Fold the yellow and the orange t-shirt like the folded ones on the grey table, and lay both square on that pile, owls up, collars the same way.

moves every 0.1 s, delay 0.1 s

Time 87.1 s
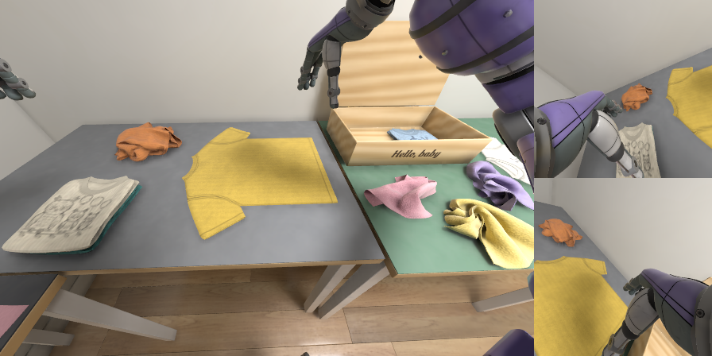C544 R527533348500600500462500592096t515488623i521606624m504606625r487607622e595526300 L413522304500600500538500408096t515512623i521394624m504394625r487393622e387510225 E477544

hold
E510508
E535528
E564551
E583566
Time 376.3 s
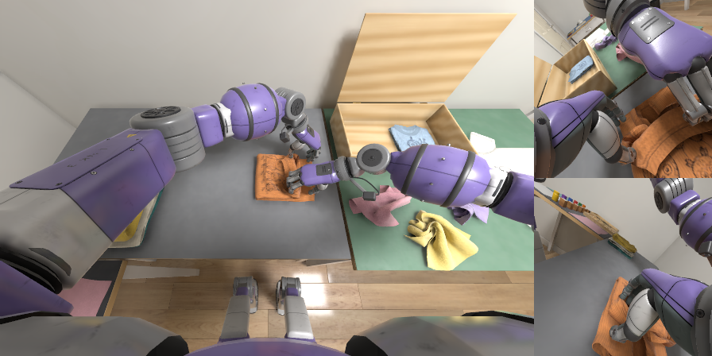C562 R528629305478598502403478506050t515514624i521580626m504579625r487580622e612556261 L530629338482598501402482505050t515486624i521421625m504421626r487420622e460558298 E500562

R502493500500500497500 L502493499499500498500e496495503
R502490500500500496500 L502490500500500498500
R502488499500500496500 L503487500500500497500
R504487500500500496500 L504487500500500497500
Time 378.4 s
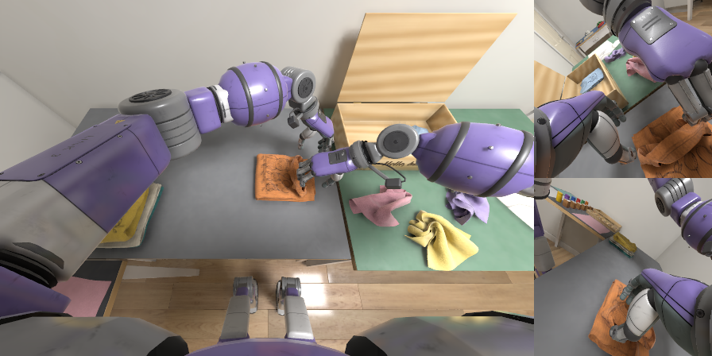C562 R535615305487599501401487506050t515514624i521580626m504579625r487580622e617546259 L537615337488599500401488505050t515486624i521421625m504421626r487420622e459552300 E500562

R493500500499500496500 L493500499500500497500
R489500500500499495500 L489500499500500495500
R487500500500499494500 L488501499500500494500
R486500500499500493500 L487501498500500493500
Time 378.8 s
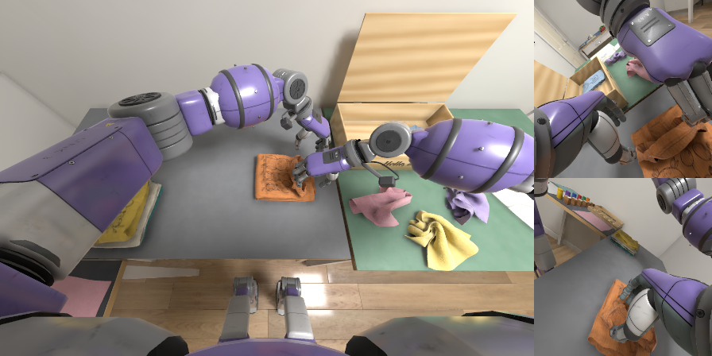C562 R532615305493600500400493505050t515514624i521580626m504579625r487580622e615547262 L534615337493600500400493505050t515486624i521421625m504421626r487420622e455553300 E500562

R486500500500500493500e490500517 L487500498499500492500
R486500500500500492500e489499519 L486500498499500492500
R486500500500500491500 L487500498499500492500
R487501500499500491500 L488500499499500491500
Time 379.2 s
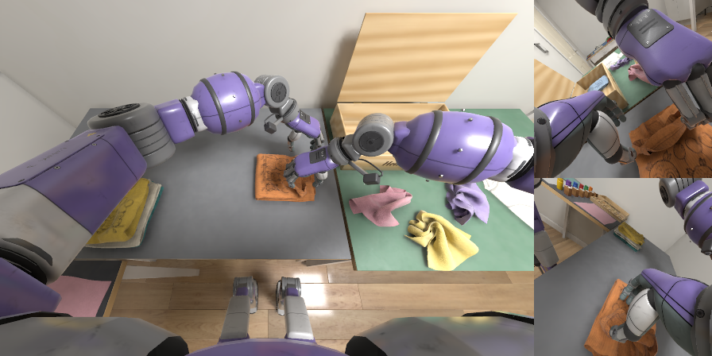C562 R527615305504600500400504505050t515514624i521580626m504579625r487580622e611547269 L529615336504600500400504505050t515486624i521421625m504421626r487420622e445557298 E500562

R489501500499500491500 L489500499500500491500e482507492
R491502500500500491500 L490502499500500491500e484507492
R492504501500500491500 L492502500499500491500
R493510500500500491500 L492508500499500491500
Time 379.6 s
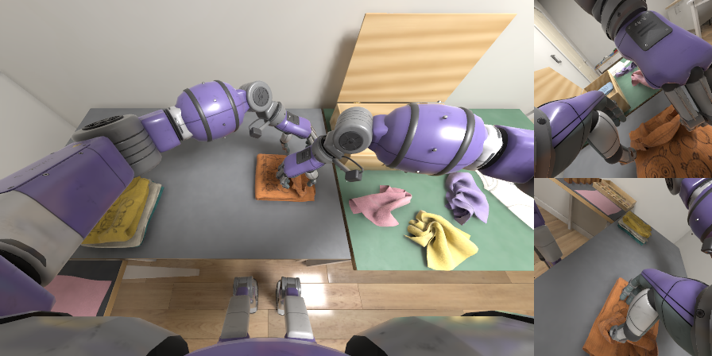C562 R523616305517599499402517505050t515514624i521580626m504579625r487580622e605548276 L525615336516599499401516505050t515486624i521421625m504421626r487420622e438561295 E500562

R494515500500500491500 L494511500500500491500
R495518500499500492500 L495515500500500492500
R497517500499500493500 L497516500499500493500
R501516499500500495500 L501515500499500494500
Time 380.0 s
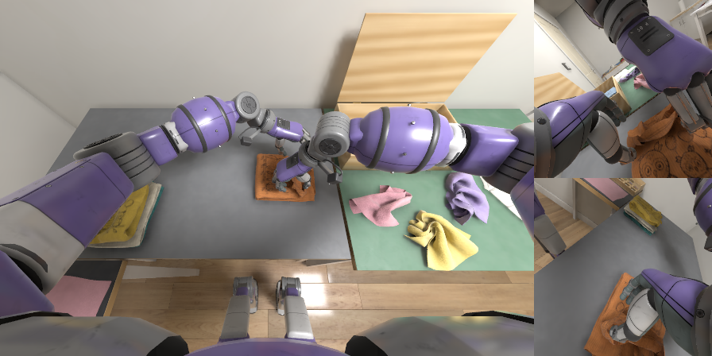C562 R521623305530595498405530505050t515514624i521580626m504579625r487580622e597552282 L523621336530596498405530505050t515486624i521421625m504421626r487420622e435568290 E500562

R505515499500500496500 L504514499500500496500
R507513499 L507512499500500498500
R507510500500500498500 L508510499500500498500
R507506500 L507505500
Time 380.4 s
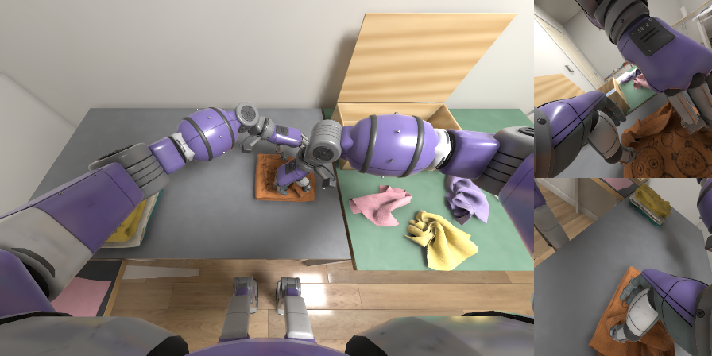C562 R523628305533594498406533505050t515514624i521580626m504579625r487580622e596554282 L525625335533594498406534505050t515486624i521421625m504421626r487420622e438571288 E500562

R507502499 L506502500
R508500499 L508501500
R509500499 L510501500
R511500500 L511501500
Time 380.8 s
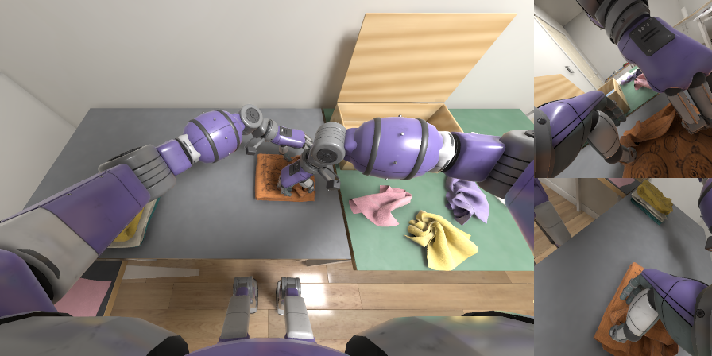C562 R526629305534594498406534505050t515514624i521580626m504579625r487580622e598554281 L528627336534594498406535505050t515486624i521421625m504421626r487420622e441572288 E500562

R512499500 L511500499
R513499500 L512500499
R513499500 L513500500
R513499499 L514500500
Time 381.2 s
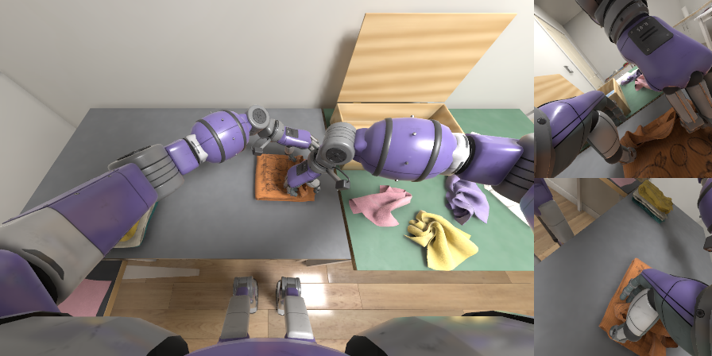C562 R531628305534594498406534505050t515514624i521580626m504579625r487580622e601552278 L533627335534594498406534505050t515486624i521421625m504421626r487420622e445572289 E500562

R513499499 L513500500
R512499499 L512500499
R512499500 L512500499
R511499500 L511500499
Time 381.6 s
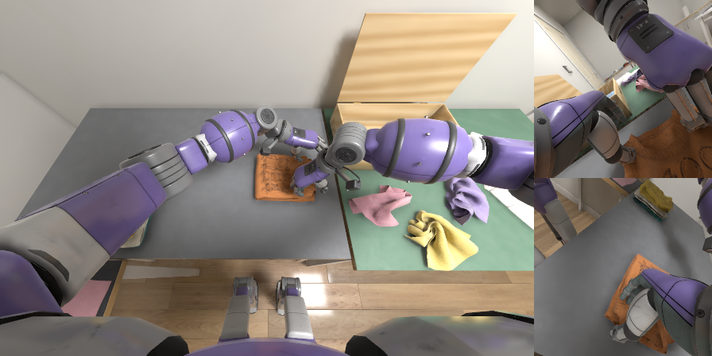C562 R537628304534594498406534505050t515514624i521580626m504579625r487580622e605551275 L538627335534594498406534505050t515486624i521421625m504421626r487420622e449572289 E500562

R511499500 L510499500
R509499499 L508499500e506496503
R507499499 L507499500e505496503
hold
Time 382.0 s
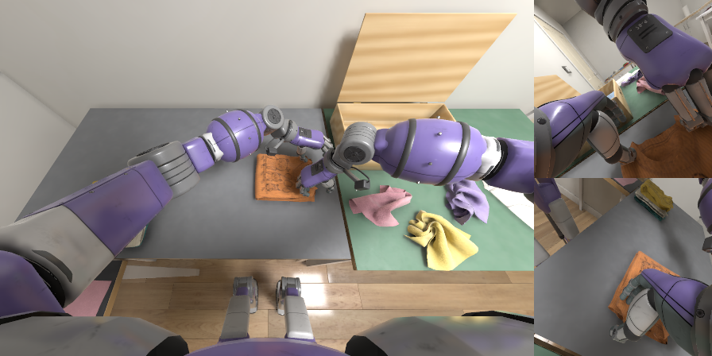C562 R541628304534594498406534505050t515514624i521580626m504579625r487580622e607549273 L542626335534594498406534505050t515486624i521421625m504421626r487420622e453572290 E500562

hold
hold
hold
R500498500500500502500 L500499500500500502500
R500496501500500504500 L500497500500500504500
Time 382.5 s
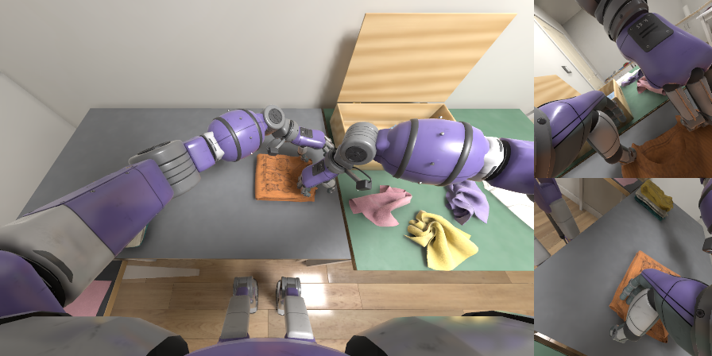C562 R541627304534594498406534505050t515514624i521580626m504579625r487580622e608549272 L543626335534594498406534505050t515486624i521421625m504421626r487420622e454571290 E500562

R499495501501500505500 L499494500500500506500
R498495500501500506500 L498494501501500506500
R498496499500500507500 L498495500501500507500
R498496500500500508500 L498496501500500508500
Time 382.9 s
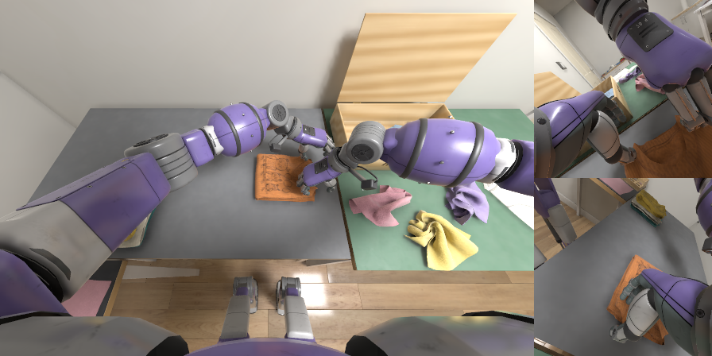C562 R540626304527596499404527505050t515514624i521580626m504579625r487580622e610548270 L542625335527596499404527505050t515486624i521421625m504421626r487420622e453568292 E500562

R498498500500500509500 L498498500500500509500
R497500500500500509500 L498500501500500510500
R497502500500500510500e505498494 L497502501501500510500
R497503500501500510500 L497503501501500510500
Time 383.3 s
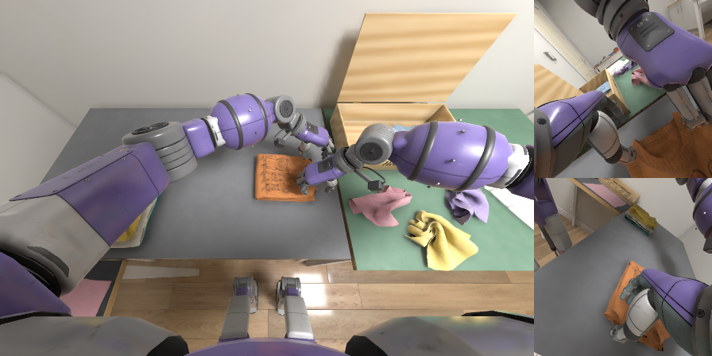C562 R539625304515599499401515505050t515514624i521580626m504579625r487580622e612548267 L541624335514599499401514505050t515486624i521421625m504421626r487420622e454564295 E500562

R498505500501500510500 L497505501500500510500
R498506499501500509500 L498506501500500509500
R498507500500500509500 L498508500500500509500
R498508500500500508500 L499509500501500508500
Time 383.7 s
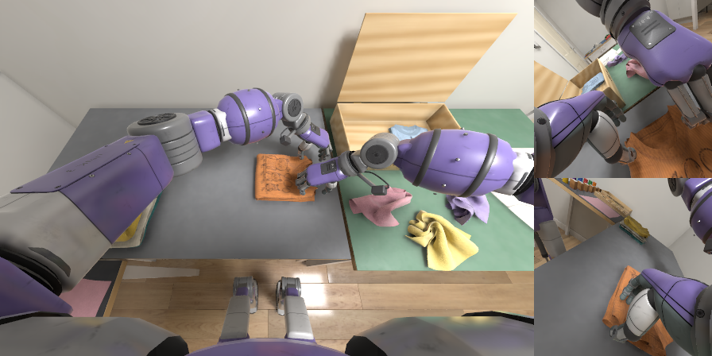C562 R537627304501600500400501505050t515514624i521580626m504579625r487580622e614548264 L539626336500600500400500505050t515486624i521421625m504421626r487420622e458560297 E500562

R498511500500500507500 L499512500501500507500
R499513500501500506500 L499514500500500506500
R500514500501500505500 L499515500500500505500
R500514500501500504500 L500514500500501504500
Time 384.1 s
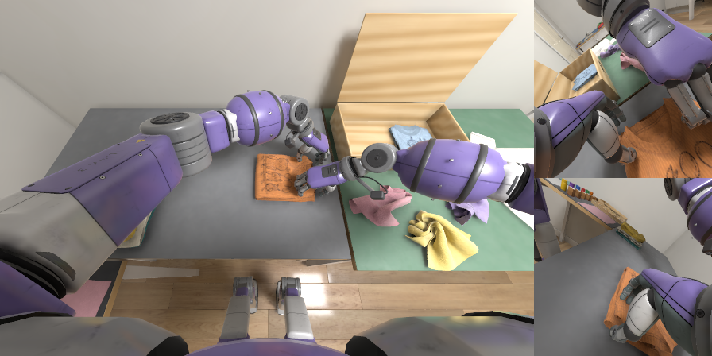C562 R536631304491600500401491505050t515514624i521580626m504579625r487580622e613551262 L538631336490600500401490505050t515486624i521421625m504421626r487420622e463560296 E500562

R499511500500500503500 L499512500
R499508500 L500509500
R500507500 L500507500
R500506500 L500506500
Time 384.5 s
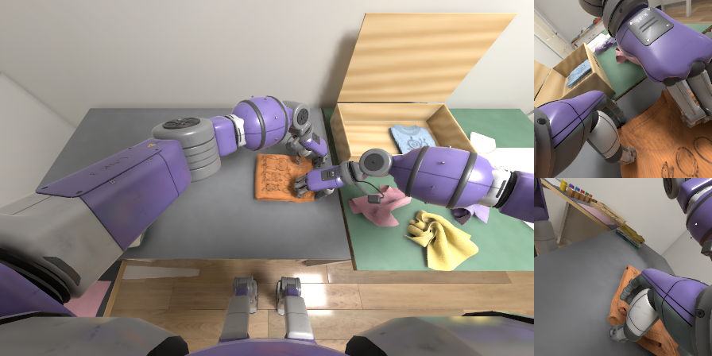C562 R536636304488599501401488505050t515514624i521580626m504579625r487580622e612554262 L538636336488599500401488506050t515486624i521421625m504421626r487420622e467561295 E500562

R500504500
hold
Ri500499500m500501500
hold
Lm500499500
Rm500501501
Rt500503500i500497500m500498501r500497500 Lt499497500i500503500m500503500r500503500
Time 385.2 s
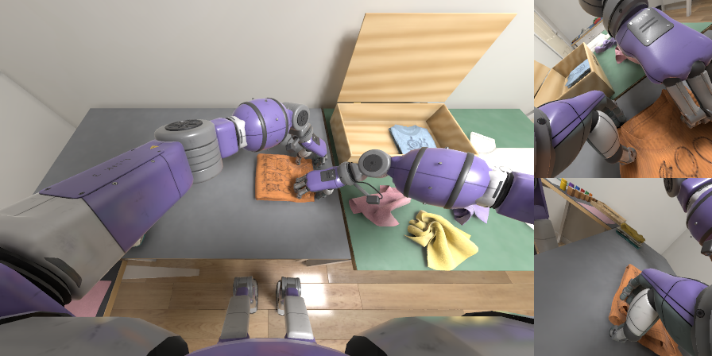C562 R536637304488599501401488505050t515514624i521579626m504579625r487580622e612555262 L538637336488599500401488506050t515486624i521421625m504421625r487420622e468562295 E500562

R499502500500500503500t500505500i500495500m500496500r500495500 L499502500501500502500t500495500i500505500m500505500r500505500
R498502500500500506500i500495500m500495500r500495500 L498502500501499504500t500495500m500505500r500505500
R498503500500500505500t500505500i500494500m500495500r500495500 L497502500500500504500t500495500i500504500m500505500r500505500
R497503500500500503500i500494500m500495500r500494500 L496502501500500503500t500496500i500504500m500505500r500505500
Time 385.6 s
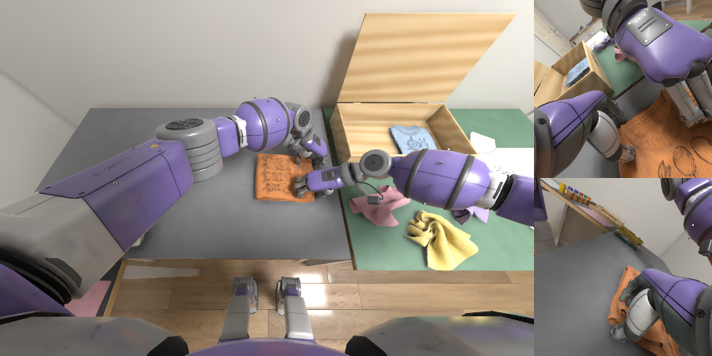C562 R535636304483599501402483505044t515516624i521575626m504575625r487576622e612556261 L538637336485599501401485505043t515482624i521424625m504426625r488425622e468561295 E500562

R496504500500500502500i500494500m500495500r500494500 L495502501500500502500t500496500i500504500m500505500r500505500
R496504500500500503500t500505500i500494500m500495500r500494500 L495502501500500503500t500496500i500504500m500505500r500505500
R496504499i500494500m500495500r500494500 L495502501500500503500t500496500i500504500m500505500r500505500
R496504499500500503500t500505500i500494500m500495500r500494500 L496502501500500503500t500496500i500504500m500505500r500505500
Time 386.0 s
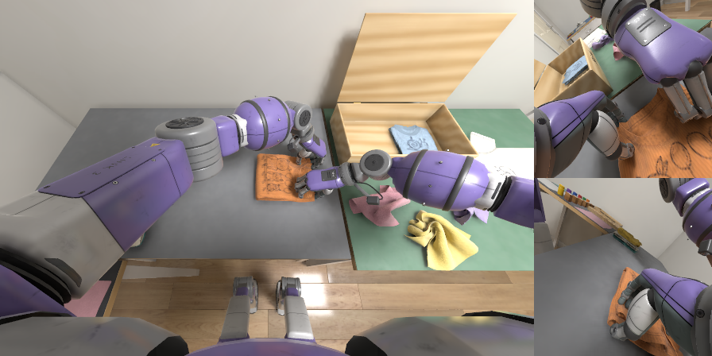C562 R535636305481598501402481506035t515518624i521567626m504569625r487568622e612557261 L536637336483598501402483505033t515478624i521428625m504432625r488432622e468561295 E500562

R495504499t500505500i500493500m500495500r500494500 L495502501t500496500i500504500m500505500r500505500
R496504499500500502500t500506500i500493500m500495500r500494500 L495502501500500502500t500496500i500504500m500505500r500505500
R496504499500500502500t500506500i500493500m500495500r500494500 L495502501500500503500t500496500i500504500m500505500r500505500
R496504499500500503500t500506500i500493499m500495500r500494499 L496502501t500496500i500504500m500505500r500505500
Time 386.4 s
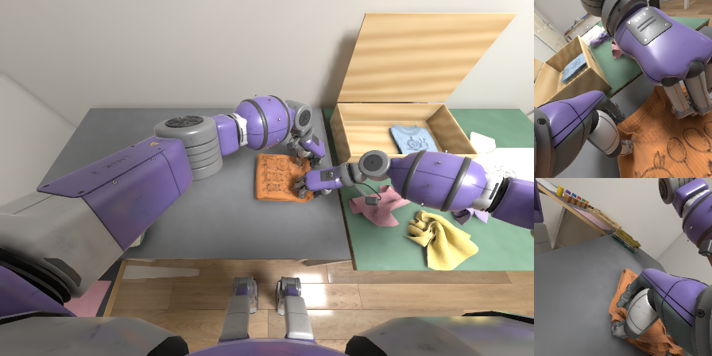C562 R533636305480598502402479506025t515521624i521559626m504563626r487561622e612557261 L535637336480598501402480505023t515473624i521433625m504439625r488438622e468560295 E500562

R496504499t500506500i500492499m500494500r500493499 L496502501501500503500t500496500i500504500m500505500r500505500
R496504499500500502500t500506500i500493499m500494500r500494500 L496502501t500495500i500504501m500506500r500505500
R496504500500500502500t500507500i500494500m500494500r500495500 L496501501500500502500t500495500i500504501m500506500r500506500
R497504500500500502500t500507500i500495499m500494500r500494500 L495502501500500502500t500495500i500505500m500506499r500506500e500496502
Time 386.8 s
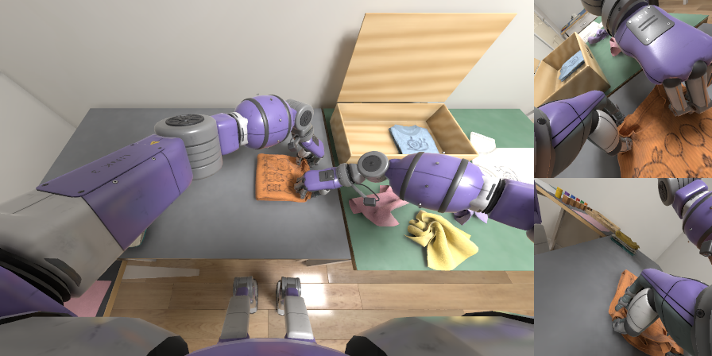C562 R532636305477597502403477506013t515526625i522551626m504557626r487554622e611558260 L534637336477597502403477505013t515469625i521437626m504444626r487445622e468560295 E500562

R497504499500499502500t500508500m500494500r500494499 L496502501500500503500t500494500i500507500m500507499r500506500
R497504499499500502500t500509499m500493499 L496502501t500493500i500507500m500507499r500506500
Rt501510498i499495498m500496498 L497502500t500496499i500507499
Rt502523493i498489495m500493496 Lt500497499i500509499m500503499
